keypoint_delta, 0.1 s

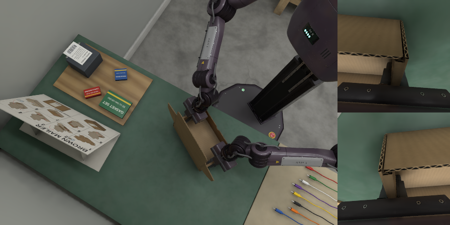R 115 1155 331, -36 91 -20, 48 0 -88, 9. L 226 1154 129, -36 91 -20, 48 0 -87, 9. Base. Camera 1974, 3 95 30, 100 -3 0

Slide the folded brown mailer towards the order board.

R502500501501500496496500504 L502500501496500504501500497 B500500500
